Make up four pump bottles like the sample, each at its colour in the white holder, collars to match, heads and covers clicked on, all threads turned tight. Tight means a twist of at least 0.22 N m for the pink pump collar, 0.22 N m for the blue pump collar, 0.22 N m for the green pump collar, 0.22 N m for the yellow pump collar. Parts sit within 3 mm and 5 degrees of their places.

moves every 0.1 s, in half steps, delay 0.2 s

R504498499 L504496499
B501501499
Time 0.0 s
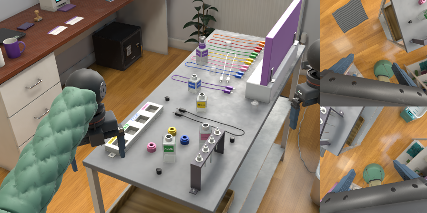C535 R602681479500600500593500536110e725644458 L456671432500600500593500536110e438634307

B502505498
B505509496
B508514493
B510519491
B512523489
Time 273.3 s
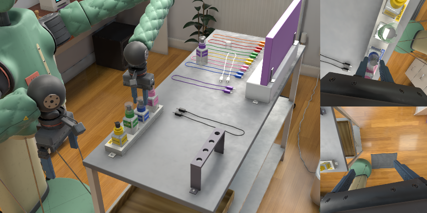C535 R429682444500600500468500405110e320665393 L471723570500600500407500536032e497639690

L499482502
hold
hold
hold
L499502502
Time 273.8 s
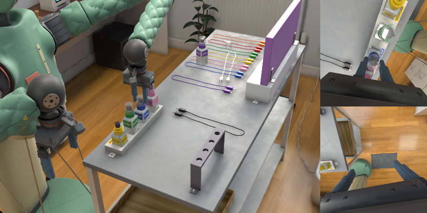C535 R429681444500600500468500405110e320665393 L471721570501600500407501537032e497638690

L499506502
L499508502
L499508502500500500517
hold
hold
hold
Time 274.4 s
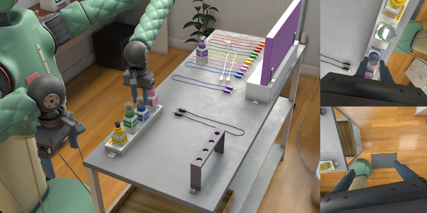C535 R429681444500600500468500405110e320665393 L471723570500600500407500537032e497639690

L499496502
L499486502
L499472502
L502450508500500500503e490478509
L509432518e482472524
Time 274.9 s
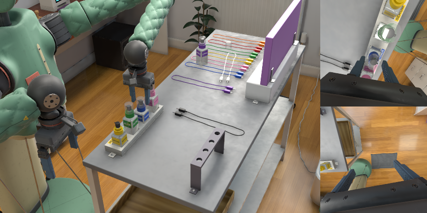C535 R429681444500600500468500405110e320665393 L471721570500600500407500537049e497638690

L527430544e470484558
L545440573e460502586
L556452590e453516598
L560462595e452524594
L562472595e451526586
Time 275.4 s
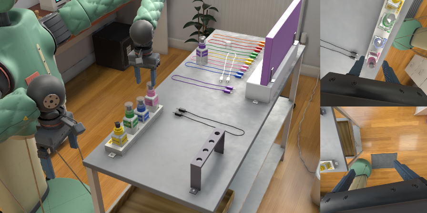C535 R429681444500600500468500405110e320665393 L479705581500600500407500537052e489634703

L561478593e452530580
L562482597e449534578
L563484599e451536570
L561488599e453534561
L563492599e453532557
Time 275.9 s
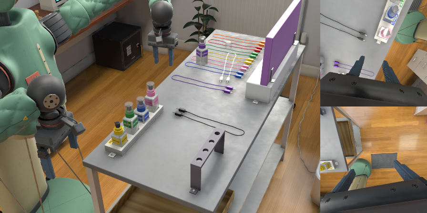C535 R429681444500600500468500405110e320665393 L496699607500600500407500537052e474642729

L562496597e457530547
L563498599e460532542
L563500599e463532537
L565500598e467528532
L562504595e473524524
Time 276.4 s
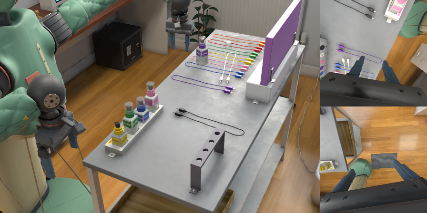C535 R429681444500600500468500405110e320665393 L514698634500600500407500537052e460651746

L563508599e475522522
L561510593e478520519
L561512593e485518513
L562516595e488514510
L562518595e491510507
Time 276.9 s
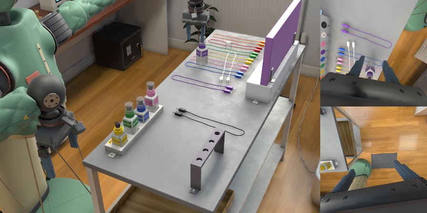C535 R429681444500600500468500405110e320665393 L532700660500600500407500537052e450658754

L561520593e497508503
L561524591
L561528591
L558532588
L558536588
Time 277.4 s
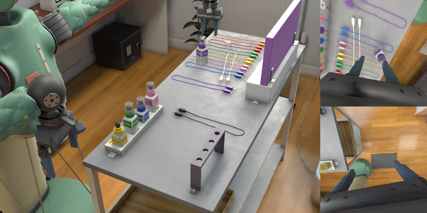C535 R429681444500600500468500405110e320665393 L550707687500600500407500537052e445663758

L557540584e518498489
L557548584e523494485
L555550580
L552556577
L549562573
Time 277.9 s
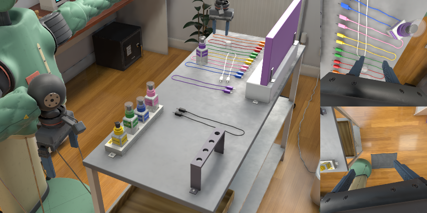C535 R429681444500600500468500405110e320665393 L566719711500600500407500537052e447664757

L545560564
L536552548
L523538531
L511520518
L504506507
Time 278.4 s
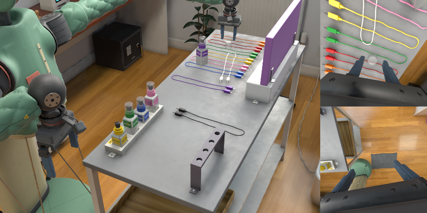C535 R429681444500600500468500405110e320665393 L578736729500600500407500536052e454667753

hold
hold
hold
hold
hold
L496496495
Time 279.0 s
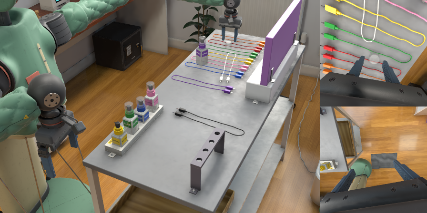C535 R429681444500600500468500405110e320665393 L580738731500600500407500537052e455667752

L496494495
L497494497
hold
hold
L498504499e514496490
L496514499e514494490
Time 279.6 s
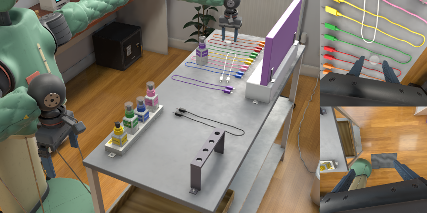C535 R429681444500600500468500405110e320665393 L579738730500600500407500537052e455667752

L496524499e514500490
L496532501
L496528501
L496518501498500501472
L496506499
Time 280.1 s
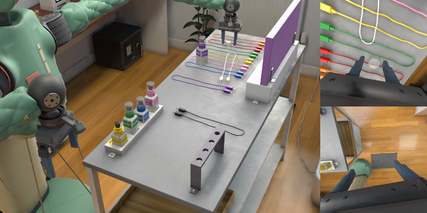C535 R429681444500600500468500405110e320665393 L579744731500600500407500537052e456667751

hold
hold
hold
hold
L498494499
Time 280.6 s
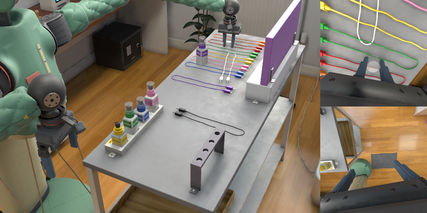C535 R429681444500600500468500405110e320665393 L579747731500600499407500537032e456668751

L498484499501500498490
L498468499
L494440493500500500500
L490416486
L479402470
L466402453e489478505
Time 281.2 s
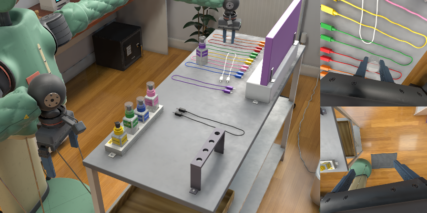C535 R429681444500600500468500405110e320665393 L578738730501600500407501537032e454667752

L455412436
L449424421
L445438414
L442446410
L436454406e500492500
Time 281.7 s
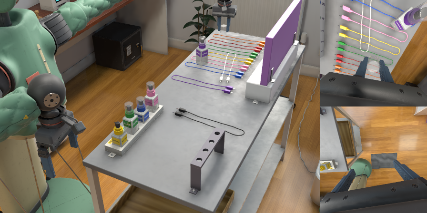C535 R429681444500600500468500405110e320665393 L568715714501600500407501537032e448664756

L436460404e503484497
L437466401
L435470400
L435474400
L435478400
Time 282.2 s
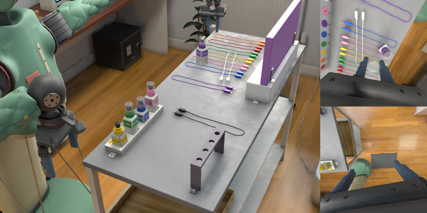C535 R429681444500600500468500405110e320665393 L551704688501600500407501537032e445662758

L435480400e522478483
L434482398
L432484396
L432488396
L435488400e539472468
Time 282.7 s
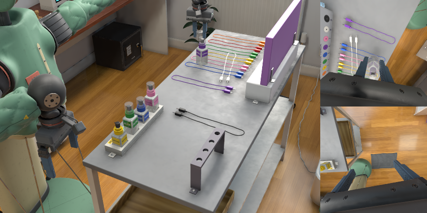C535 R429681444500600500468500405110e320665393 L533699661501600500407501536032e449659755

L437490399e544466463
L435492400e546466458
L432494398e551468453
L432496398e553464446
L434496398
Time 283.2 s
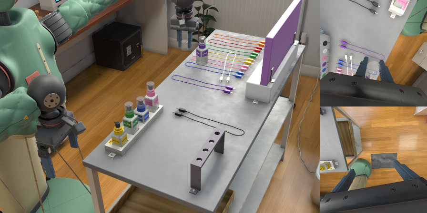C535 R429681444500600500468500405110e320665393 L516697633501600500407501537032e458652747

L437496401
L435498400e560462425
L433502400e559458419
L436502404e557462416
L433502400e559464407
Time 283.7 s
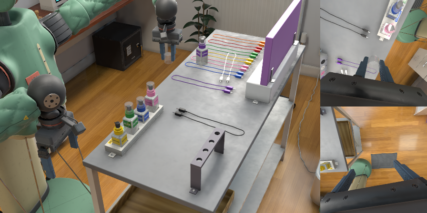C535 R429681444500600500468500405110e320665393 L498696605501600500407501537032e472641731

L435504402e558466401
L435508402e555468393
L436508404e550470389
L433508402e547472379
L436510406e542478381
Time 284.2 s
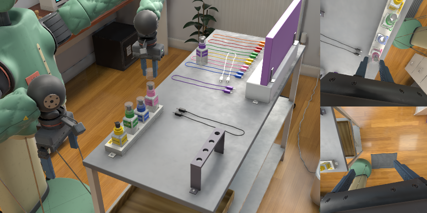C535 R429681444500600500468500405110e320665393 L480698577501600500407501537032e487630705

L436512406e538482375
L439514409e532486377
L445516416e526492383
L451520427e521498395
L459520441e515504413
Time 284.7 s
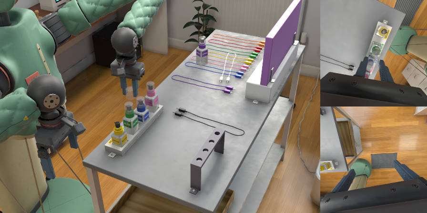C535 R429681444500600500468500405110e320665393 L462702551501600500407500537032e497623672

L466518453e511506426
L473520464
L481520476
L488516487
L494510493
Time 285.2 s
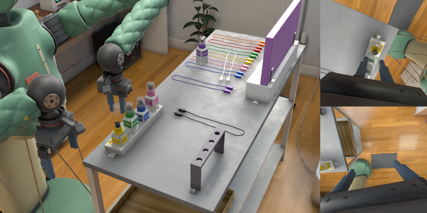C535 R429681444500600500468500405110e321665393 L453709536501600500407500537032e500622650

L498502499
hold
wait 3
L500498506
hold
hold
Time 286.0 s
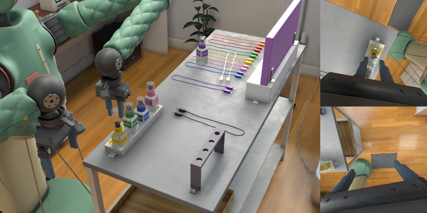C535 R429681444500600500468500405110e320665393 L452711534500600500407500537032e500623646

hold
L499510502
L497522503
L497528503
L499530502e508518485
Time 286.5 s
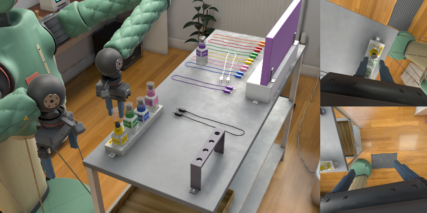C535 R429681444500600500468500405110e320665393 L452712535500600500407500537032e501624646

L499530502e509518487
L499528502e509520487
L497526503e506520486
L499526502
L499524502
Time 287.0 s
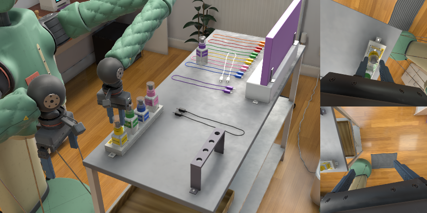C535 R429681444500600500468500405110e320664393 L452721535500600500407500537032e502628644

L499520502
L499522502
L499520502
L499512502
L499504502
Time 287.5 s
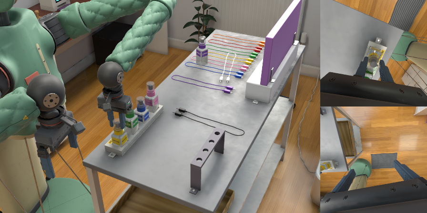C535 R428681444500600500468500405110e321664393 L452724535500600500407500537032e503630643

L499494504
L499486504
L499484504
hold
hold
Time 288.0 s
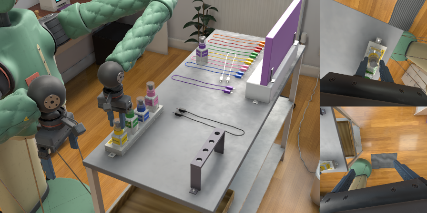C535 R429682444500600500468500405110e321665393 L452723535500600500407500537032e503630644

hold
L499502502
L499504502
L499506502
L499506502500500500517
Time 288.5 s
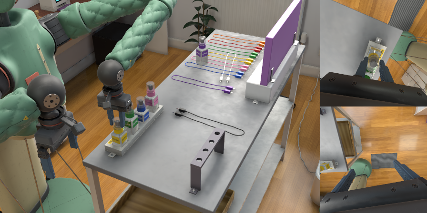C535 R429681444500600500468500405110e320665393 L452722535500600499407500537032e503630644

hold
hold
hold
hold
hold
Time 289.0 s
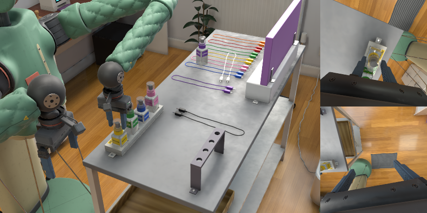C535 R429681444500600500468500405110e321665393 L452724535500600500407500536049e503630643

L499496502
L499486502e496490495
L499470502e494484500
L499446502
L497428505500500500540
L491418507500500500540
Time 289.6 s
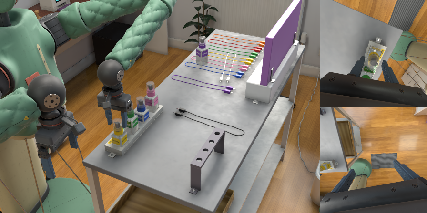C535 R429681444500600500468500405110e320665393 L452721535500600500407500537049e502628644

L483418507500500500540e484462509
L466426512500500500540e482458503
L447436519500500500520
L439442521
L445448519
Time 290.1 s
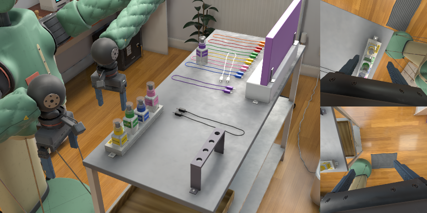C535 R429681444500600500468500405110e320665393 L448701536500600500407501537089e498617648

L459462516
L474474511
L486488508e496492495
L495496504e498498494
hold
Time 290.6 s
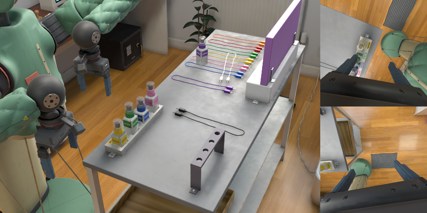C535 R429681444500600500468500405110e321664393 L436689540501600499407501537090e494609649

hold
hold
hold
hold
hold
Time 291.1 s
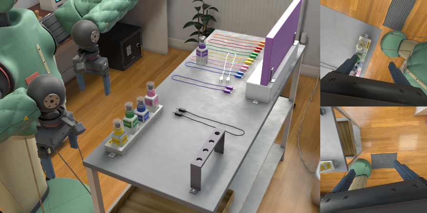C535 R429681444500600500468500405110e321665393 L435689540500600500407500537090e493608649

hold
hold
hold
hold
hold
